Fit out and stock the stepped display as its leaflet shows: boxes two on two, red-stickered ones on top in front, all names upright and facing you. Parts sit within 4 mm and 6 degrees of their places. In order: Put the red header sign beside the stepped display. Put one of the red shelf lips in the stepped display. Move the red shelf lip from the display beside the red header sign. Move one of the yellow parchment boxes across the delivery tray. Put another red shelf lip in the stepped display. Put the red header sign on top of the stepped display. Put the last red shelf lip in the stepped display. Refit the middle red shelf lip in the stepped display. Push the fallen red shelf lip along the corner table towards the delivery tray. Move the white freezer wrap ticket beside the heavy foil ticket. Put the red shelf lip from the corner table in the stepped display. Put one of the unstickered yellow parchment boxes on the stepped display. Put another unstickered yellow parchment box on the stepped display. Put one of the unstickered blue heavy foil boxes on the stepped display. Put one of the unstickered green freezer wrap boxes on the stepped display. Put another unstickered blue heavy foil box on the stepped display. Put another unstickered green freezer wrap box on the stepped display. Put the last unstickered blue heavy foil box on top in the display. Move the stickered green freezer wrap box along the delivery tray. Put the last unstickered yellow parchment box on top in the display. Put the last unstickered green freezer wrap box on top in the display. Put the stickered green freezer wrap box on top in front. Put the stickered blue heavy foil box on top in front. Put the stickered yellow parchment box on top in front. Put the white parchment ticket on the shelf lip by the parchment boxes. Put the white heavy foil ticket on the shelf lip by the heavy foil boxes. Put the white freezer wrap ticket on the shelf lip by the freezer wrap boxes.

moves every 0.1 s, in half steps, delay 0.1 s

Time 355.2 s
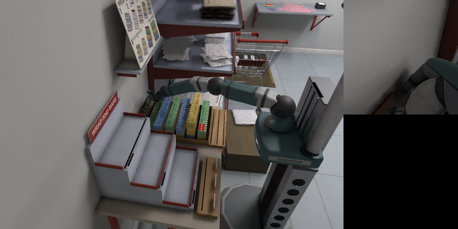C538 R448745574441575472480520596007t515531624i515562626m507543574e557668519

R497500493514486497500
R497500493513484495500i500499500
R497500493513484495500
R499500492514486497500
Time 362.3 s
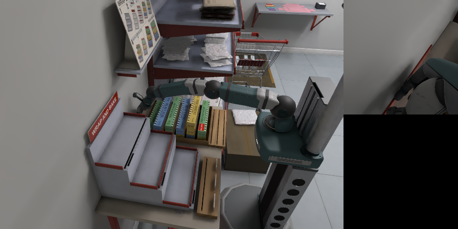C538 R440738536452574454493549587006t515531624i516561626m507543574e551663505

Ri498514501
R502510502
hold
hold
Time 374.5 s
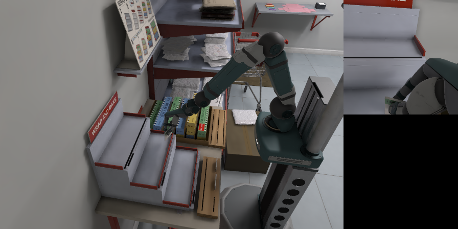C538 R489696466466581453422503562000t514538624i516552626m507544564e594593476

R454504612500522500500
R456508614500520500500
R456510614500520502500
R458514614500520502500
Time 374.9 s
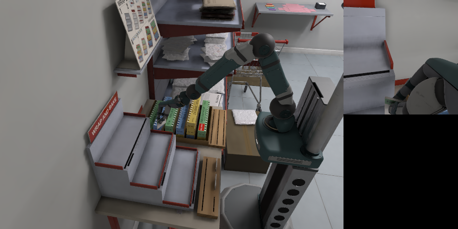C538 R479697488459581458431503573000t514538624i516552626m507544564e587597483

R460516613500520500500
R462520613498520500500
R466522612498520500500
R469524614500518502500
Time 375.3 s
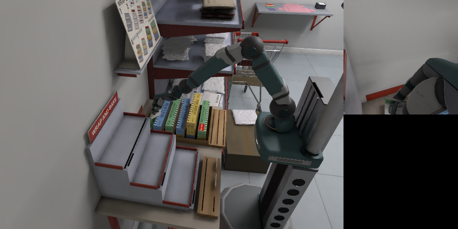C538 R471700510454581463442504582000t514538624i516552626m507544564e579604491

R470524613500518502500
R472528613498518500500t503507498
R474528613498518500500
R477530614498518502500
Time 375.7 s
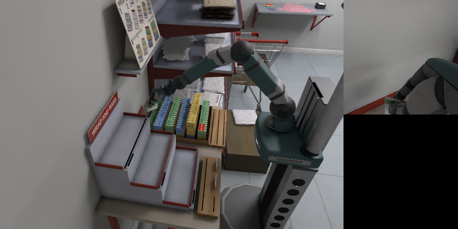C538 R464705533449580468453505588000t515538624i516552626m507544564e573613500

R479532614498516502500
R482536611498516502500
R484538611498516502500
R486542610498516502500
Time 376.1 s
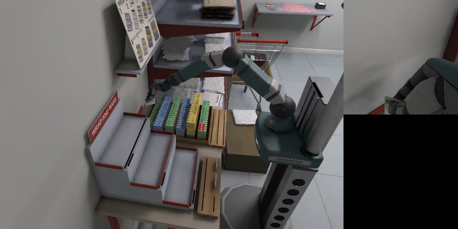C538 R460711555445579473464506593000t515538624i516552626m507544564e567625510

R486544610498514502500
R488550600500514502500
R488552588500512502500
R491550569500508502500
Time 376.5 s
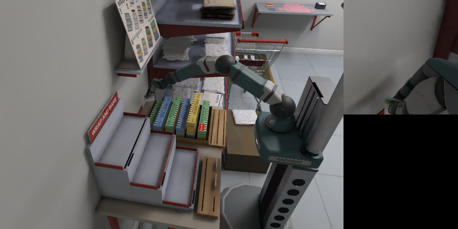C538 R456721577442579478473508596000t515538624i516552626m507544564e563642520

R490546545500506502500
R492534524
R496516511
hold
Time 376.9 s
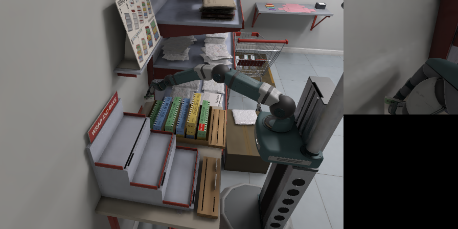C538 R454729585441578479476508597000t515538624i516552626m507544564e562652523

hold
hold
R494514501506496499500t503510497i502491497
R490526502510492498500t503511496i502490496
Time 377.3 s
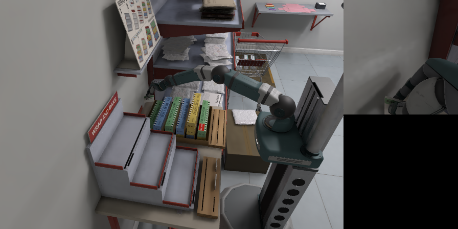C538 R454729585441578480476507597000t515538624i516552626m507544564e562653523

R486536501t503512496i502489496m500501499
R487536498502496500500t502511496
R489530496
R491522498
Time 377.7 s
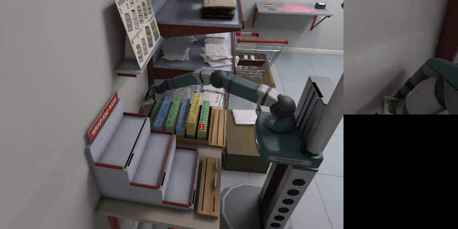C538 R452736585443580480472504596000t515539624i517553626m507545563e560662523

R493514497
R495508497
hold
hold
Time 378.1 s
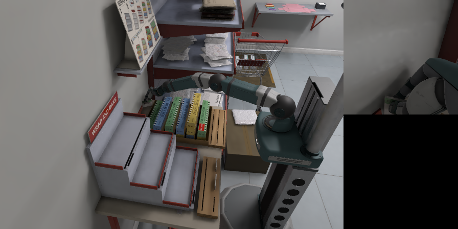C538 R450739584443579480472504596000t515539624i517553626m507545563e560665523

hold
R499500496
R499500492500498500500
R498498490
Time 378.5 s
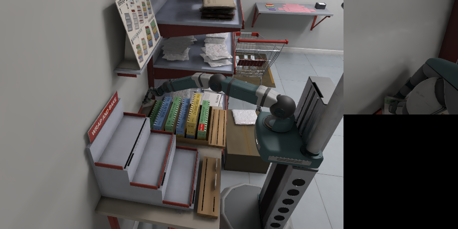C538 R450739584443579480472504596000t515539624i517553626m507545563e559664523

R500498492
R502500491
R502500489500498500500
R504500487
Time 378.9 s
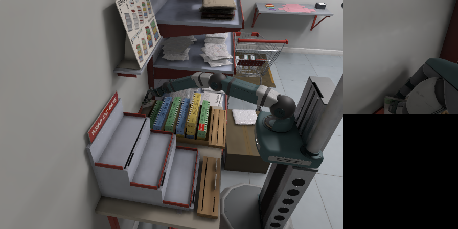C538 R450738582443579480471504596000t515539624i517553626m507545563e559662522

R506500487
R506500487
R504500487500498500500
R504498487
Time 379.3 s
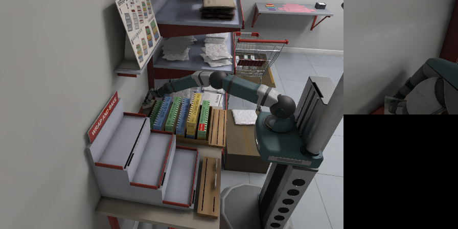C538 R451739579443579479470504595000t515539624i517553626m507545563e559658521

R504498487
R504500491
hold
Rt503511497
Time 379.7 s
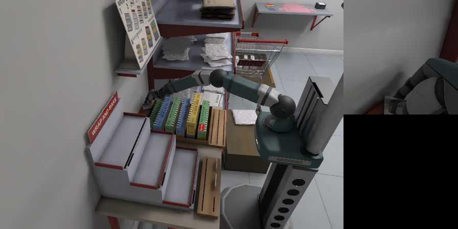C538 R452739577443579479469503595000t515539624i517553626m507545563e559656521

hold
hold
R503500507500502502500
R507498515501504504500
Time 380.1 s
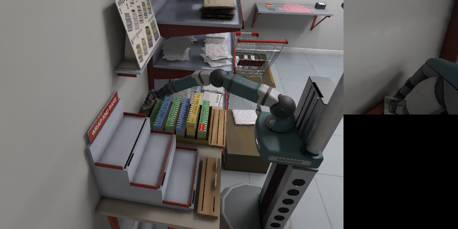C538 R452739577443579479469503595000t515539624i517553626m507545563e560656521

R508498519499506506500
R506496519497508507500
R503498518497508507500
R499496514498508509500
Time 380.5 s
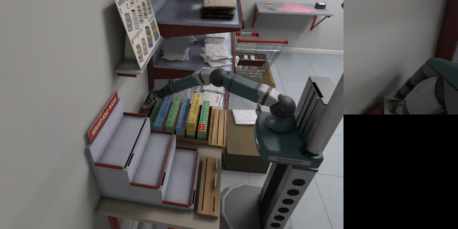C538 R453738581439577481474503596000t515539624i517553626m507545563e560656522

R496498509497506507500
R493500505497504505500
R492500501
R492500500500500502500
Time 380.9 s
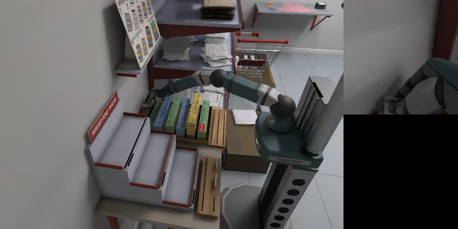C538 R452738583435574481477504597000t515539624i517553626m507545563e560658522

hold
R500500498
hold
hold
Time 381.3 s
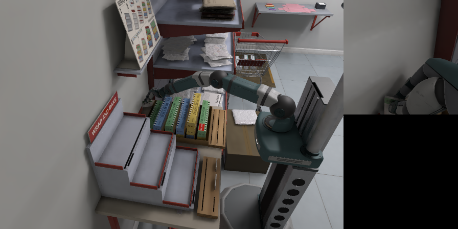C538 R451738583434573481477504597000t515539624i517553626m507545563e560659522

R497500496
R497500493
R498500490500498500500
R498498490
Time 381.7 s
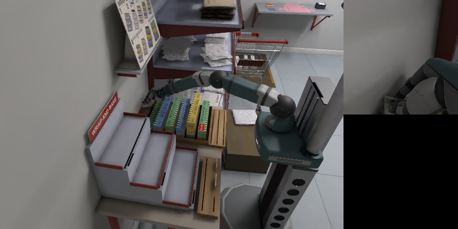C538 R451738582434573481476504597000t515539624i517553626m507545563e560658522

R497500493502498498500t504511496
R497500493501496496500
R496502491501496494500
R496500489503494493500
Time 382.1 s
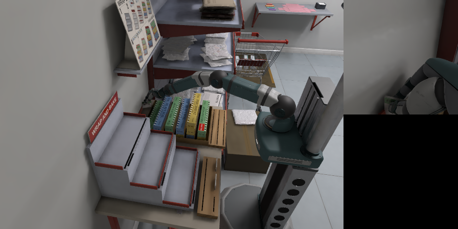C538 R450738580436575480474504597000t516539624i517553626m507545563e559658521

R496502491503494495500
R494502491503494495500
R496502491503494493500
R496500491
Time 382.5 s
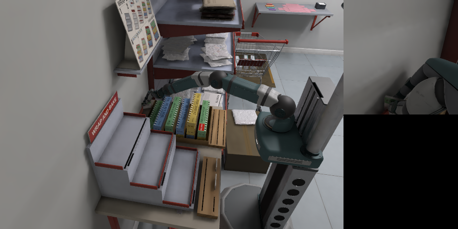C538 R450738578440578479470503595000t516539624i517553626m507545563e559659520

R499500494502498498500
hold
R500500500
hold
